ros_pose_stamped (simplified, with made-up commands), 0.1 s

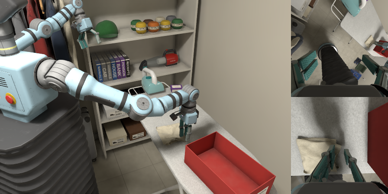R 323 -604 925, 0 1 -100, -74 -67 0, 27. L 520 17 1235, -8 -34 -94, -12 -93 35, 120. Camera -481 -766 1624, 78 36 -52, 40 -92 -3
right_pose: {position: {x: 0.3229, y: -0.6037, z: 0.9247}, orientation: {x: -0.913, y: 0.408, z: 0.003, w: 0.003}}
right_gripper: {position: 0.0271}
left_pose: {position: {x: 0.5202, y: 0.0169, z: 1.2355}, orientation: {x: 0.981, y: -0.067, z: -0.029, w: 0.177}}
left_gripper: {position: 0.1200}

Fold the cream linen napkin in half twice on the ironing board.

right_pose: {position: {x: 0.3231, y: -0.6040, z: 0.9083}, orientation: {x: -0.913, y: 0.408, z: 0.000, w: 0.000}}
left_pose: {position: {x: 0.5199, y: 0.0169, z: 1.2355}, orientation: {x: 0.981, y: -0.067, z: -0.030, w: 0.177}}
